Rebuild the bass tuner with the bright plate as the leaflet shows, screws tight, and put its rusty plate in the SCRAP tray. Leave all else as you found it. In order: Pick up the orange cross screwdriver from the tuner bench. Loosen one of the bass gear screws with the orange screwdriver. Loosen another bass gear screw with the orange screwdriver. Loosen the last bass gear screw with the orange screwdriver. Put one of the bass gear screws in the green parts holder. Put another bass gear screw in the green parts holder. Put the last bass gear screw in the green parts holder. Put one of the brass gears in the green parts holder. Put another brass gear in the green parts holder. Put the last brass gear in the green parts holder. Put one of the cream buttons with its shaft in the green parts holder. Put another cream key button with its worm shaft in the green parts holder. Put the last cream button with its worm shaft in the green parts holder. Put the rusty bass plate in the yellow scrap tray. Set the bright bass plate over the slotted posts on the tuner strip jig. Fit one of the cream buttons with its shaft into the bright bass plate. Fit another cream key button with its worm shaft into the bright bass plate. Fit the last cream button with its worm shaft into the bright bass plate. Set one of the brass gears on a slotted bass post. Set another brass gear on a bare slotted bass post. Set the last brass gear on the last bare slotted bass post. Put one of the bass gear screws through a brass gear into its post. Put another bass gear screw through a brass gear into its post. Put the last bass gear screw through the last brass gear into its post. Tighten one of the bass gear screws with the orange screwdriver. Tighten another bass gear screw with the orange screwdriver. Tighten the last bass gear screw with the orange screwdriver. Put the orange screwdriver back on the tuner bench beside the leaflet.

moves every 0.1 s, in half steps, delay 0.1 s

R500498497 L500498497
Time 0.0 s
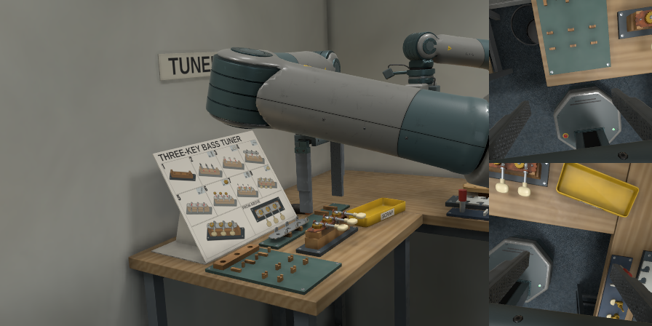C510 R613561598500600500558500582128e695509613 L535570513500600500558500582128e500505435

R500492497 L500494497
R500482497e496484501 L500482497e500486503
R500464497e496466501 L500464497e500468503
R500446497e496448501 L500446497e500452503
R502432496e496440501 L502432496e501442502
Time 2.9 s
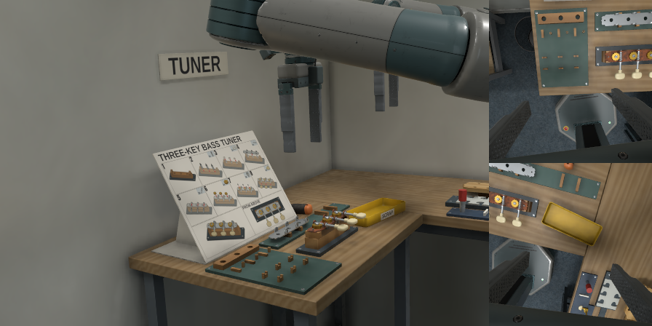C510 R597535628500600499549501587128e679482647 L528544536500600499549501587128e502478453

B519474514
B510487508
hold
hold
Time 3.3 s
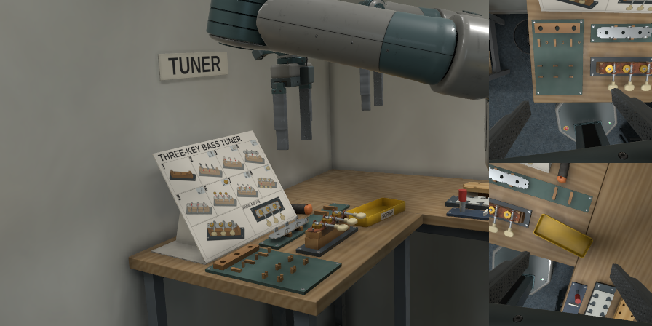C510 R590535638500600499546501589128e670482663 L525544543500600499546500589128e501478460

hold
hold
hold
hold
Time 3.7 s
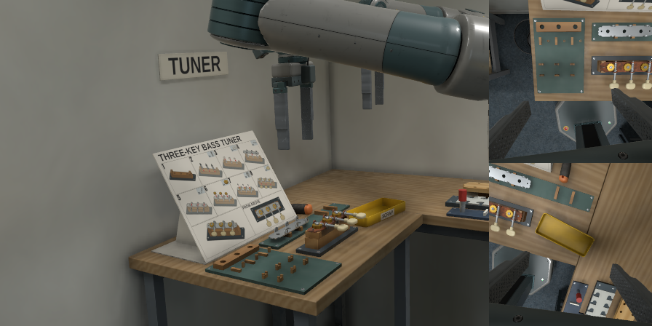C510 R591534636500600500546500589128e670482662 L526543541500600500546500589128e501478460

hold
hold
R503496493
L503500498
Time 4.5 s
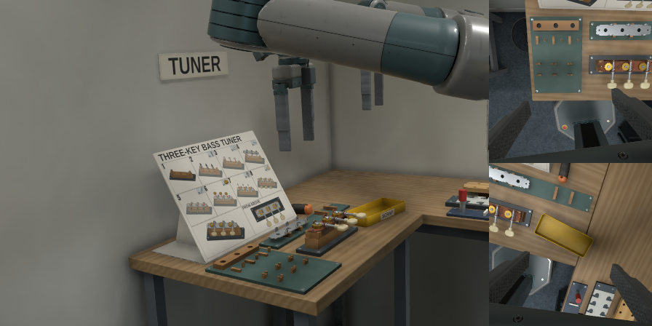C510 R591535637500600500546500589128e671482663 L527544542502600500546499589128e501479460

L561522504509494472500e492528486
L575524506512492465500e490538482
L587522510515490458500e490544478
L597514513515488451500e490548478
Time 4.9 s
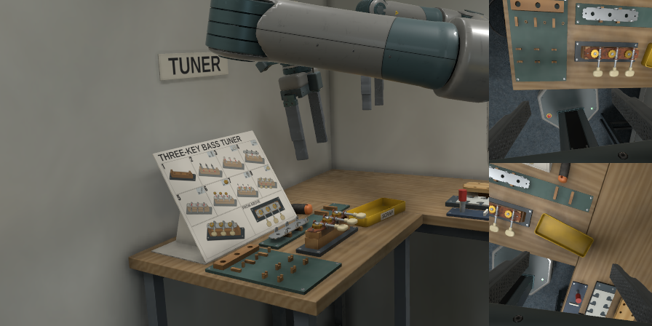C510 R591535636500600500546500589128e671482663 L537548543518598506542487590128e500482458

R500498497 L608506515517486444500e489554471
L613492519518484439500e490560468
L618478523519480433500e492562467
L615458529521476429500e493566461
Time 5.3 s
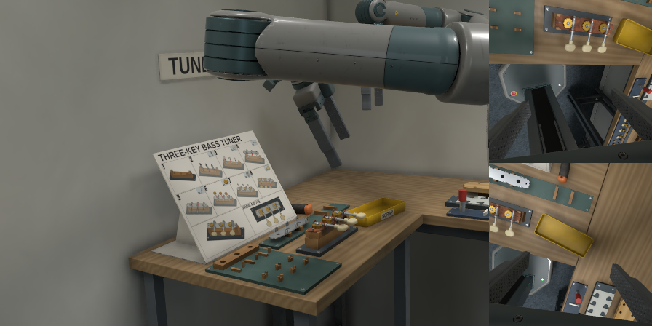C510 R591535637500600500546500589128e671482663 L554549546545588517528468590128e499490454

L607434535523474425500e495564462
L593412542527470423500e497564458
L572388547530466421500e498564455
Re496498501 L545370554533462421500e500562451
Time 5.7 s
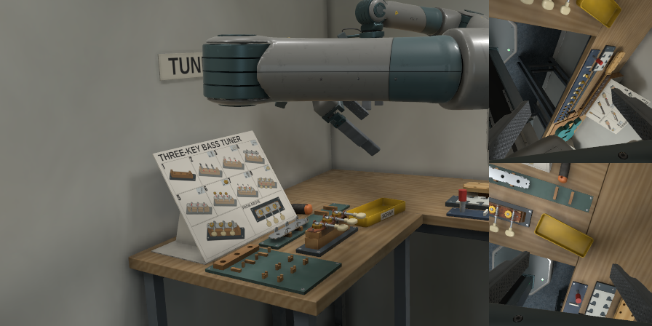C510 R591535637500600500546500589128e671482663 L571539553572560535498451587128e498499448

L514354559534456423500e503558449
L479348561535452427500e506558452
L445350560532446431500e507556451
L414360558530440438500e508548453
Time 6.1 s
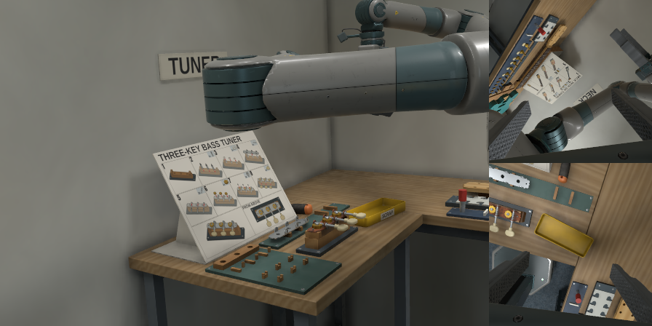C510 R591535637500600500546500589128e671482663 L573516562577520561457446572128e498507441

L386380550524436444500e510548452
L363406542518432449500e512548450
L348436530508430453500e513544452
L340470519496430456500
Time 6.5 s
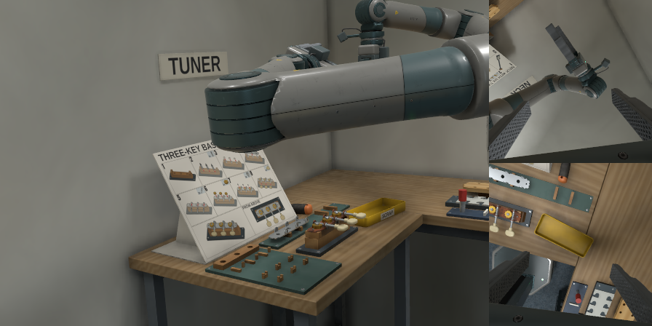C510 R591535637500600500546500589128e671482663 L555498571553490584421457544128e500513433

L338504506487432460500e515536451
L346534493478436464500e516536453
L359562479470442467500e517534454
L376586465461448471500e518532456
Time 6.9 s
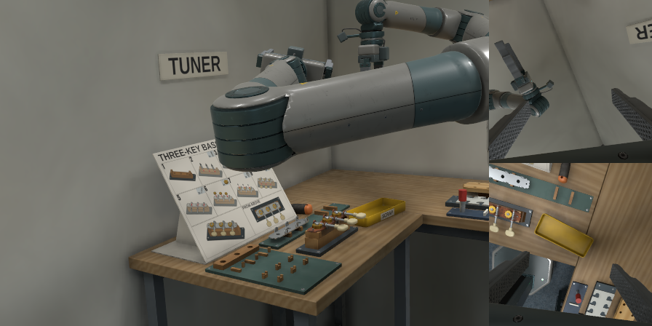C510 R591535637500600500546500589128e671482663 L530498572516489598403479513128e502518425

L398606454455456473500e517528459
L420618444450462477500e516520460
L443624435448470478500e516518460
L463624426447476481500e516514464
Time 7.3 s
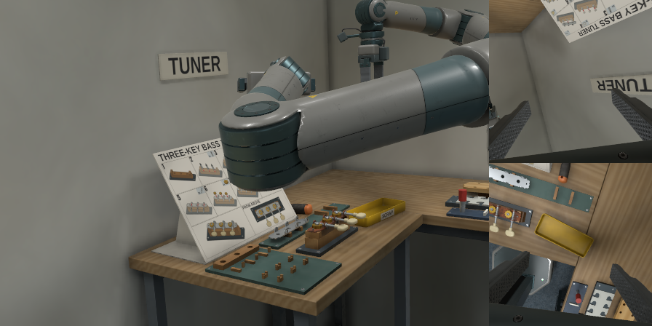C510 R591535636500600500546500589128e671482663 L513515566491513599400494492128e505523418

L481622420446484482500e515514470
L499616418447490483500e514510471
L511606417450496484500e513508476
L521596417453500484500e512506475
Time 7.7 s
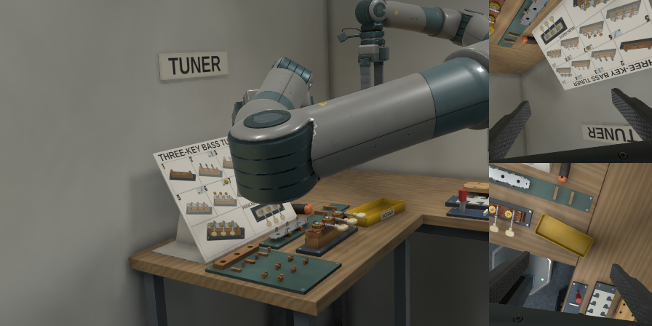C510 R591535636500600500546500589128e671482663 L509535553485542590401501483128e508525411

L526584421456504486500e510504476
L532572427462506487500e510506479
L532560434466506490500e507506485
L532548441472506491500e506506488
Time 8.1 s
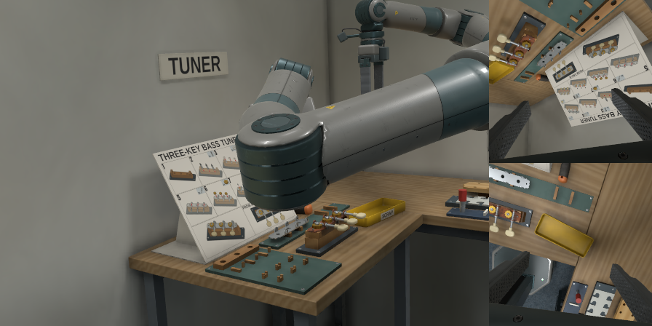C510 R591535636500600500546500589128e670482663 L513548541491562578401505484128e510526407

L526538450477506492500e506504491
L521528461481506494500e503502493
L515518473
hold
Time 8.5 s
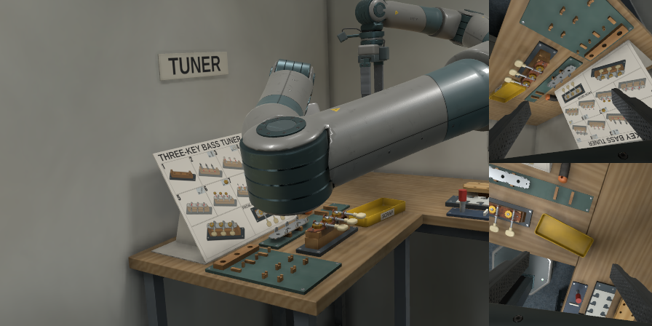C510 R591535636500600500546500589128e670482663 L517555533496572569401507487128e511527405

L504502492497502500500
hold
hold
hold
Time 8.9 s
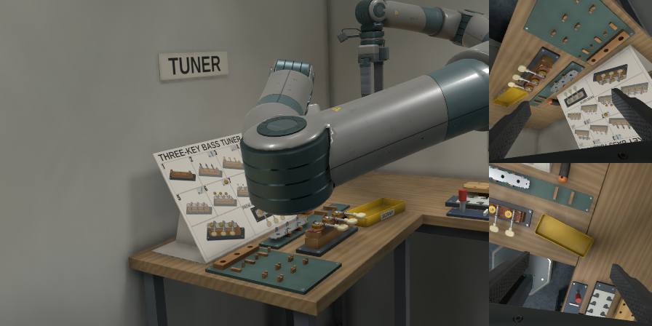C510 R591535636500600500546500589128e670482663 L518556532497573568401507488128e511527404

hold
hold
L503498498
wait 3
R496504501503516498460
R488512501509536496460
R478524503517562496460
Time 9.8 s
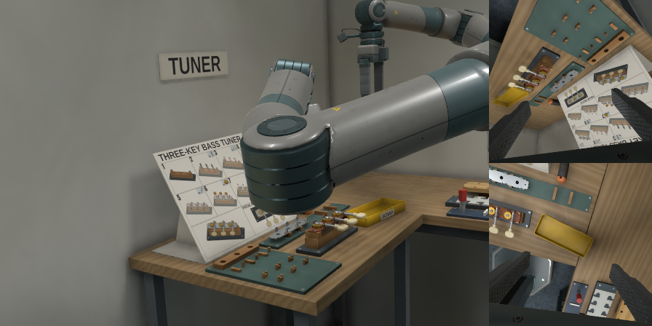C510 R590535637500600501550499587111e670482663 L518555532497573568401507488128e511527404

R471532503523582498460
R463540506529598504460e434478497
R459542507532606512469e429474493
R457542508534610520500e431478492
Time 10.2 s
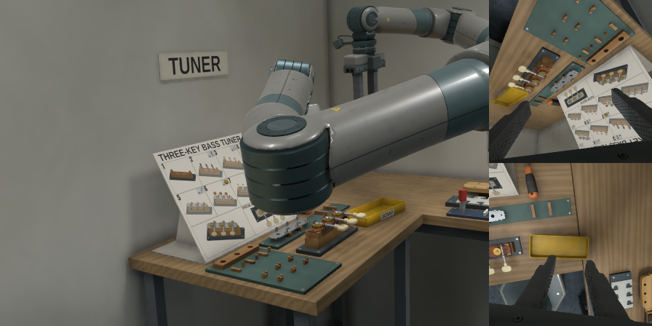C510 R585541638504599512583490556032e662479662 L518556532497573568401507488128e511527404

R457542508534610528500e434486492 L503498498
R454542508531610537500e439494493
R454542508529608545500
R451542507525604553500
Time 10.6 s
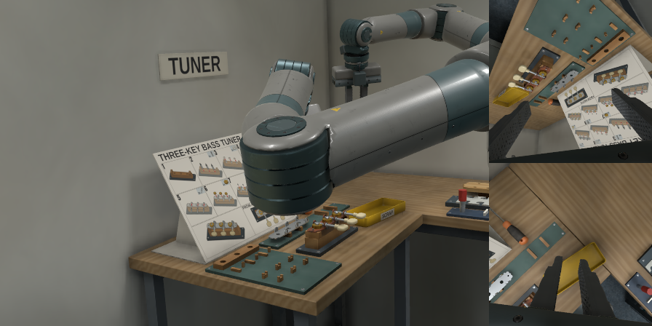C510 R578548639502596529600499496026e652476661 L518556532497573568401507488128e511527404

R450542505520602560500
R449544504514598566500
R449542504508596570500e471532503
R449542504499594576500e482540505
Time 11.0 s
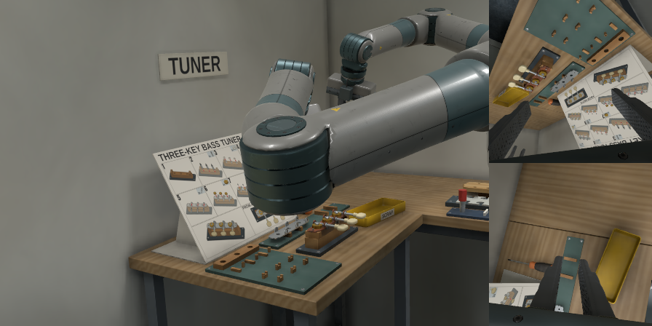C510 R569555640492591541577532445026e644479661 L518556532497573568401507488128e511527404

R448542502492592579500e492548510
R448544499483588580500e502560513
R448542499476586580500e506564513
R448542499467584579500e514566512
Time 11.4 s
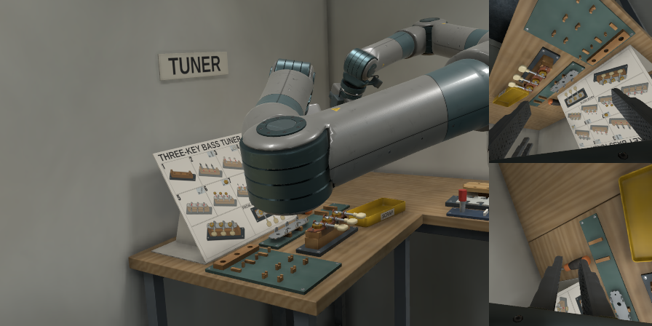C510 R561562641476586545522550416026e642486662 L518555532497573568401507488128e511527404

R448542499459584577500e517568510
R450540501451586573500e522568511
R449540504448582568500e520568508
R437546515453558552500e511560505
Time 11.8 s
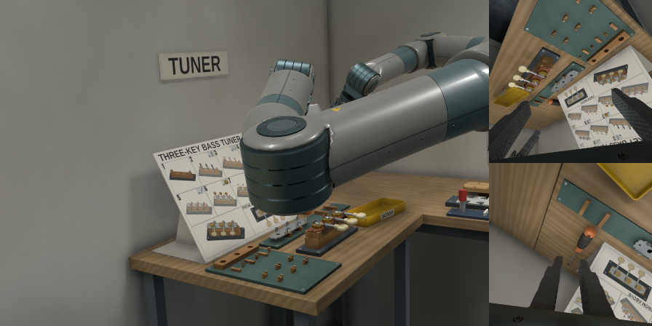C510 R552569641461582541462526411026e644497664 L518556532497573568401508488128e511527404

R421556526465530537500e497550502
R402564549480506521500e475542496
R389570565492496510500e450538491
R381570578e429534486
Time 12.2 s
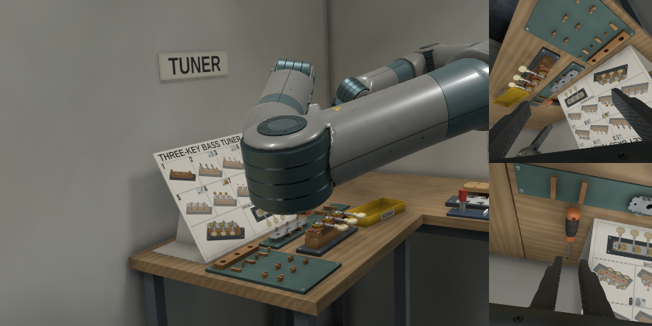C510 R539578646452581534443500418026e644505664 L518556532497573568401507488128e511527404

R383572581501494502500e419532481
R398578574501496502500e419536478
R419584562
R449580538
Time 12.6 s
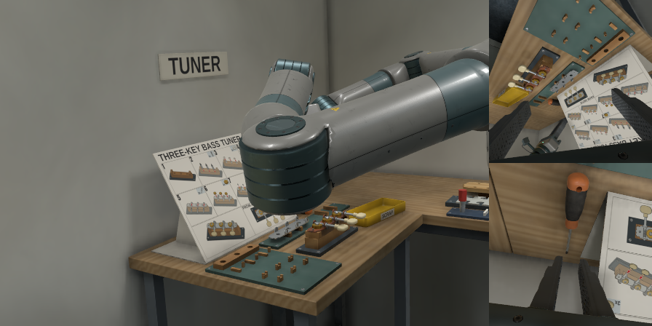C510 R520591658451581532445500416026e633510662 L518556532497573568401507488128e511527404

R475566520
R492540506
hold
R500504500
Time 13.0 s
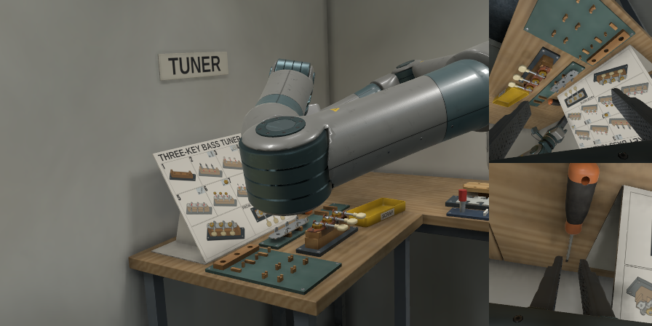C510 R515601662450580532445500416026e627517660 L518556532497573568401507488128e511527404

hold
L502498499
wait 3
R503496498
hold
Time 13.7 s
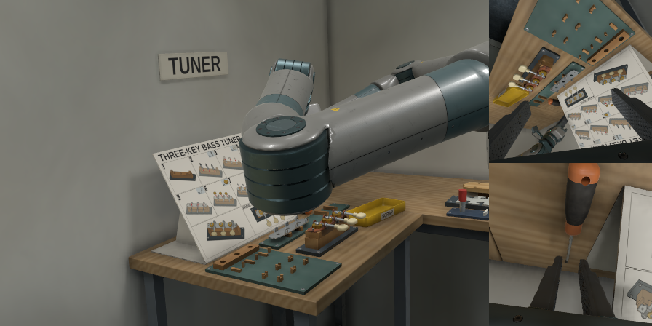C510 R515602662450580532446500416026e627517659 L518555532497573568401508488128e511527404

R504496499
hold
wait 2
R505516497
R509534496
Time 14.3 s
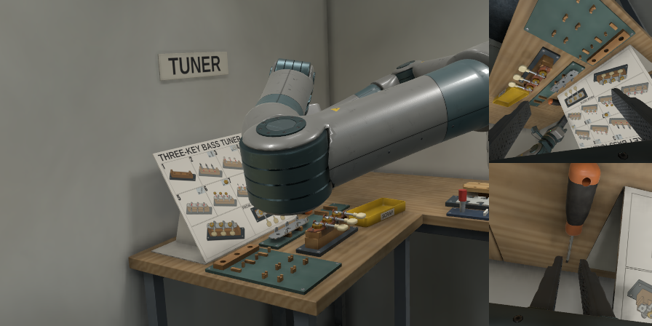C510 R516602662450580532446500416026e627517660 L518555532497573568401507488128e511527404

R512548496
R510550498e490528492
R508542497e491518494
R503532498e488514494
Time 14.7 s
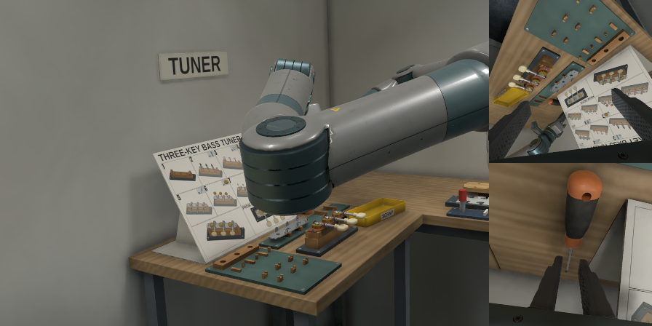C510 R517608662450580532446500416026e627521659 L518555532497573568401507488128e511527404

R502520499e492510496
R502512499e492510496
hold
hold
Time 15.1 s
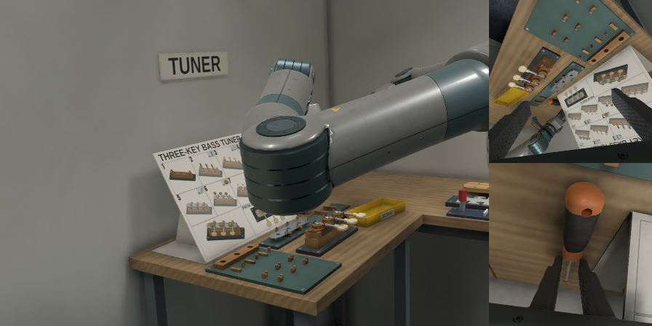C510 R517613662450580532446500416026e626523659 L518555532497573568401508488128e511527404

hold
R502498499500500500474
hold
hold
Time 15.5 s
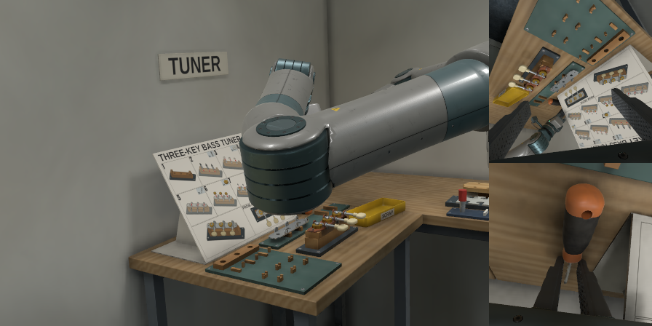C510 R517613662450580532446500416006e626523658 L518555532497573568401507488128e511527404

hold
hold
hold
R502472499 L502498499500500500460
R505446497 L502498499500500500460
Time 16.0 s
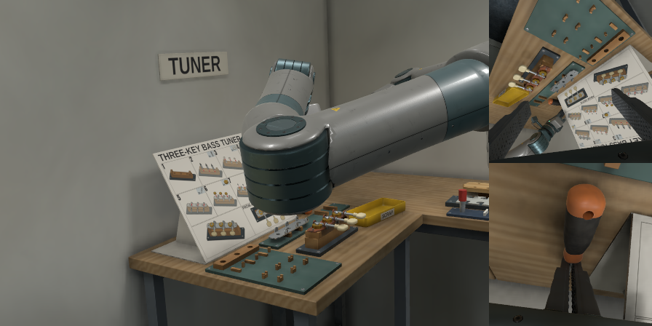C510 R517613662450580532446500416005e626523658 L518555532497573568401507488128e511527404

R521410485 L502498499500500500460
R546392468e540446519 L503498498500500500466
R574388446e559444522
R597394430e568448521
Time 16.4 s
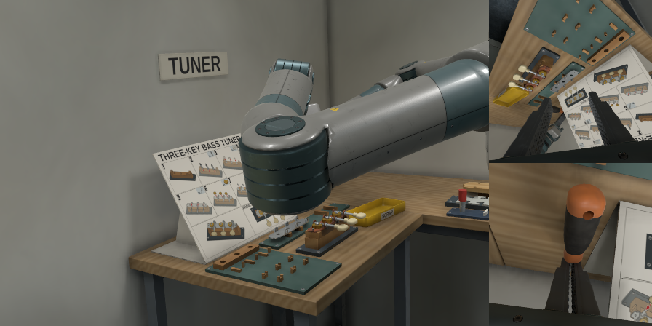C510 R521600659450580532446500416005e630518661 L518555532497573568401508488059e511527404

R610404416499502498500e571458519
R609410405495504496500e558462513
R594418386483514490500e515458504
R573426366470524482500e469456495 L503496500e498506504
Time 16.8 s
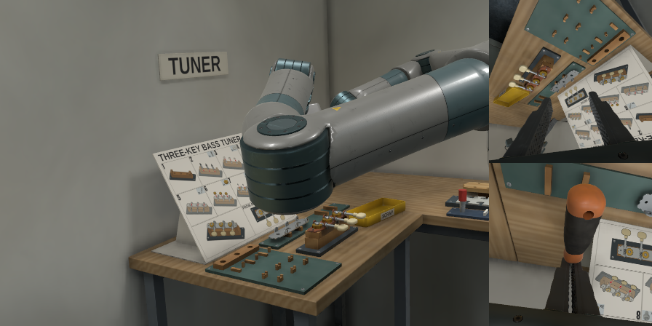C510 R537584646450581532445499417005e642510664 L518555532497573568401508488059e511527404

R546438346458536475500e420456483 L512482504496500501500e487492524
R524448332451544468500e388460473 L528464509490502502500
R511454324444548466500e374464463 L552438515482504503500
R507454322442550465500 L572416523476508504500
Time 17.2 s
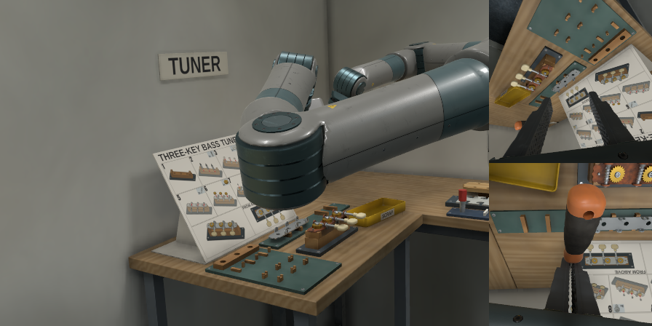C510 R545575622466592521429490431005e635503662 L520552533497575566401507488059e510526407

R505450318442552465500 L587396530472508505500
R505448318442552465500 L595388531470510506500
R504448317440552466500e405498454 L594390530470510506500
R503448315440550466500e417506458 L586400525472508505500
